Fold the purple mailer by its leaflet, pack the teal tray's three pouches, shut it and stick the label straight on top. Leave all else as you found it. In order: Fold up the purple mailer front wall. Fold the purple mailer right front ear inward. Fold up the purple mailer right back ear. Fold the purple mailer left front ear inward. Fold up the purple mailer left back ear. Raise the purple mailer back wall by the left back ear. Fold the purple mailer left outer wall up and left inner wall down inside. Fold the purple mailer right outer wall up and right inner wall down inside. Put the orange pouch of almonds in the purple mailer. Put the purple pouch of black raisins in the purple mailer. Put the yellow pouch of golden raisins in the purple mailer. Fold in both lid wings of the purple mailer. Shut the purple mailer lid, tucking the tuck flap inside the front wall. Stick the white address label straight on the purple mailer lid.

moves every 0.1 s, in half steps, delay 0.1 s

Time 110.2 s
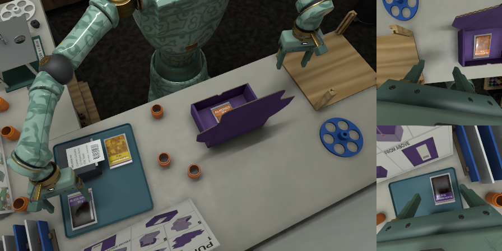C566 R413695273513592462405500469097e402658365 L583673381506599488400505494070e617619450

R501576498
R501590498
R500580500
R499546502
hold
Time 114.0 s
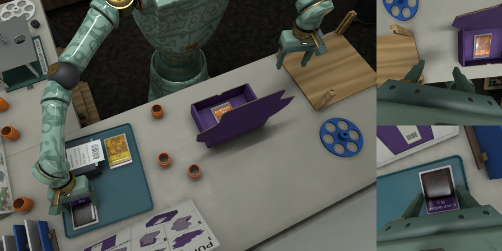C566 R413719273512591461405500470079e402667367 L583673381506599488400505494070e617619450

R500416500
R500398500
R500398500
R500426500
R500464500
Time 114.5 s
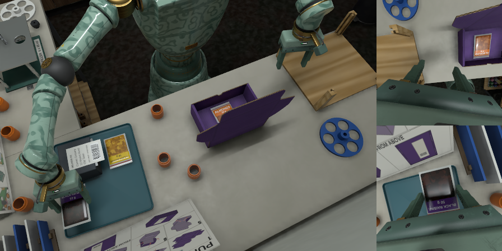C566 R413699273512591461405500470079e402660365 L583673381506599487400505494070e617619450

hold
hold
R507498508
R541496536
R575496569500498500500e444502540
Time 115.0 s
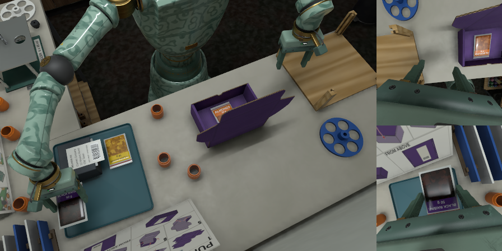C566 R413694273512591461405500470079e402658365 L583673381506599488400505494070e617619450

R596496591500494500500
R602496596
R604498597503494500500
R605498596503494500500
R604498594501494498500
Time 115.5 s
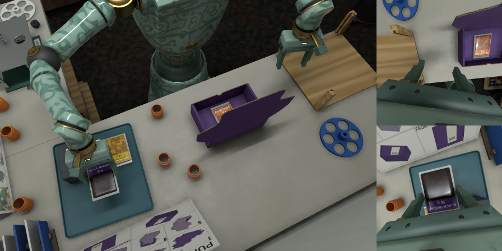C566 R437693294513591461406499467079e390658374 L583673381506599488400505494070e617619450

R605496596501494498500
R604496594
R604496594503496500500
R604496594503494500500
R605496593501494498500
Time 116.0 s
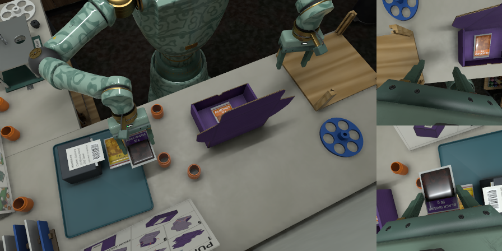C566 R463693318514591462407499464079e393659372 L583673381506599488400505494070e617619450

R611498582
R617500572
R624502559500498500500
R628504555
R628504552
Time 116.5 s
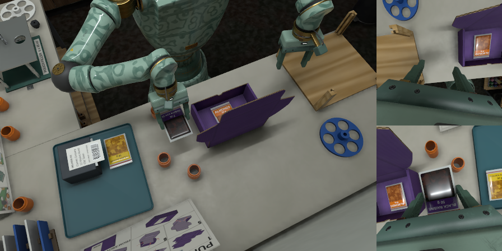C566 R492693339515591462408500461079e413660359 L583673381506599488400505494070e617619450

R626504551
R623510545
R615516539e621508497
R597534527
R577554516
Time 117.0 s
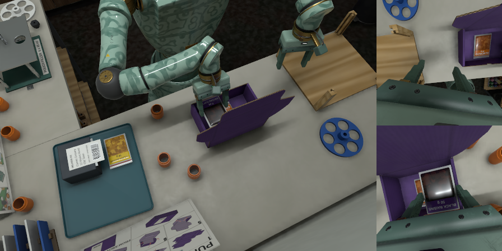C566 R525696351515591462408499461079e448658354 L583673381506599488400505494070e617619450

R549574509
R526586506
R509570502
R500546500
R498522499501500498500
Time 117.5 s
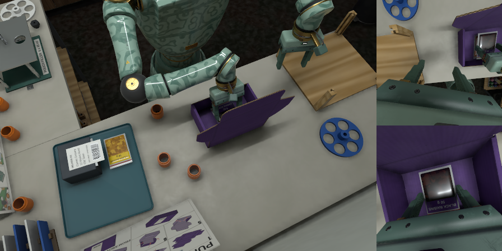C566 R537713354515591462408499461079e459670357 L583673381506599488400505494070e617619450

hold
hold
hold
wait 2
R497500503
hold
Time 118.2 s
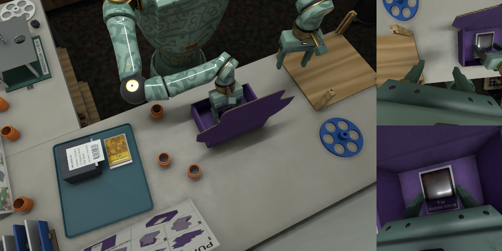C566 R537716354516591463408500461079e458672358 L583673381506599487400505494070e617619450

hold
hold
R500498500500500500517
R500496500
hold
R499498502
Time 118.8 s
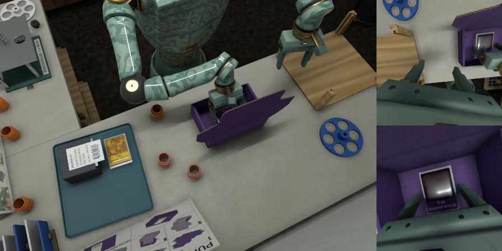C566 R537716354516591463408500461096e458672358 L583673381506599487400505494070e617619450

R496476502
R493428499
R477394497500500500497
R444396493e455430482
R411422482500500500497e419452486
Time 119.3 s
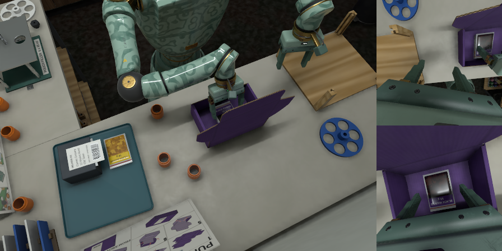C566 R535704354516591463408500461093e457664355 L583673381506599487400505494070e617619450

R387458468e389478495
R378482457e374498506
R371494452e367510518
R367498451e368512532
R368500453
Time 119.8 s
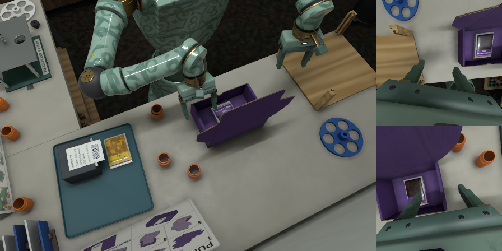C566 R507693345517591463408501460090e428659355 L583673381506599487400505494070e617619450

R368498453502502504497
R366500456511502506500
R366502459518504509497
R364502464527506511500
R366502469533506514497
